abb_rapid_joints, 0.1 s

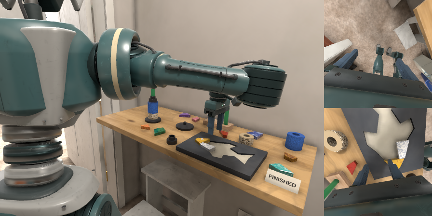R joints 108 109 -113 115 -97 87 -41, 271 -508 64, 0 0 -100, -75 66 1, 54. L joints 108 61 -98 130 -78 91 -109, 340 220 172, 0 0 -100, 4 -100 0, 110. Torso joints 408. Base. Camera -443 -354 357, 96 8 -28, 9 -100 1
T_ROB_R: MoveAbsJ [107.7,109.2,-112.8,115.2,-97.5,87.2,-41.1], vmax, fine, tool0;
T_ROB_R: g_MoveTo 54.2;
T_ROB_L: MoveAbsJ [108.5,60.9,-98.2,129.7,-78.1,90.7,-109.4], vmax, fine, tool0;
T_ROB_L: g_MoveTo 110.0;
Set_torso [408.1];
Set_base [0.0,0.0,0.0];

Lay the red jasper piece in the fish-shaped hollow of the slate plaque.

T_ROB_R: MoveAbsJ [106.9,100.6,-113.6,103.1,-94.7,83.8,-47.0], vmax, fine, tool0;
